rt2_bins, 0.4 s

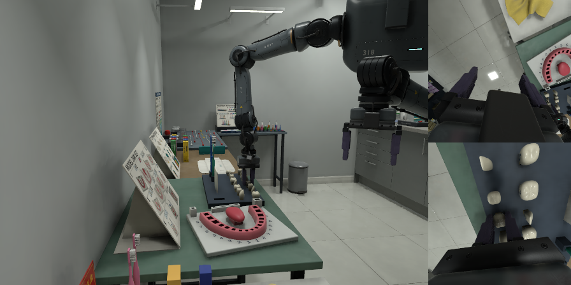R 88 -523 46, 0 -1 -100, 59 -81 1, 26. L 462 -33 299, 0 0 -100, 0 -100 0, 94. Base. Camera 1256 -13 467, -85 -50 -18, -51 86 -1

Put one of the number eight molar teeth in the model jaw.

0 131 129 159 129 128 129 251 128 128 128 128 128 128 0 128 128 128
